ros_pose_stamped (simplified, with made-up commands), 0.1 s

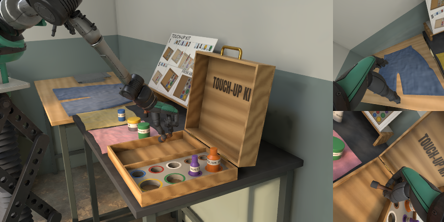R 313 -565 85, 5 -14 -99, 98 -18 8, 2, tips 16 34 125, 16 58 126, 6 44 68, -10 41 60, -22 41 54. L 479 287 383, 0 0 -100, -100 1 0, 96, tips 15 12 123, 21 -106 124, 4 -106 125, -13 -107 122, -28 -104 102. Base. Camera -451 -1261 509, 70 64 -31, 66 -75 -3
right_pose: {position: {x: 0.3133, y: -0.5648, z: 0.0851}, orientation: {x: 0.768, y: 0.636, z: -0.023, w: 0.069}}
right_gripper: {position: 0.0021}
right_thumb: {thumb_x: 0.0155, thumb_y: 0.0339, thumb_z: 0.1246}
right_index: {index_x: 0.0157, index_y: 0.0582, index_z: 0.1262}
right_middle: {middle_x: 0.0061, middle_y: 0.0440, middle_z: 0.0679}
right_ring: {ring_x: -0.0100, ring_y: 0.0412, ring_z: 0.0601}
right_little: {little_x: -0.0218, little_y: 0.0405, little_z: 0.0544}
left_pose: {position: {x: 0.4791, y: 0.2869, z: 0.3834}, orientation: {x: -0.704, y: 0.711, z: 0.000, w: 0.000}}
left_gripper: {position: 0.0960}
left_thumb: {thumb_x: 0.0151, thumb_y: 0.0120, thumb_z: 0.1231}
left_index: {index_x: 0.0211, index_y: -0.1056, index_z: 0.1242}
left_middle: {middle_x: 0.0040, middle_y: -0.1062, middle_z: 0.1253}
left_ring: {ring_x: -0.0126, ring_y: -0.1069, ring_z: 0.1215}
left_little: {little_x: -0.0281, little_y: -0.1044, little_z: 0.1022}
base: {forward: 0.0000, left: 0.0000, turn_left: 0.000}

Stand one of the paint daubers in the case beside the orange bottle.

right_pose: {position: {x: 0.3153, y: -0.5685, z: 0.0881}, orientation: {x: 0.762, y: 0.638, z: -0.056, w: 0.102}}
right_gripper: {position: 0.0000}
right_thumb: {thumb_x: 0.0158, thumb_y: 0.0409, thumb_z: 0.1229}
right_index: {index_x: 0.0167, index_y: 0.0518, index_z: 0.1244}
right_middle: {middle_x: 0.0061, middle_y: 0.0439, middle_z: 0.0679}
right_ring: {ring_x: -0.0101, ring_y: 0.0411, ring_z: 0.0592}
right_little: {little_x: -0.0215, little_y: 0.0406, little_z: 0.0545}
left_pose: {position: {x: 0.4790, y: 0.2870, z: 0.3834}, orientation: {x: -0.704, y: 0.711, z: 0.000, w: 0.000}}
base: {forward: 0.0000, left: 0.0001, turn_left: 0.000}
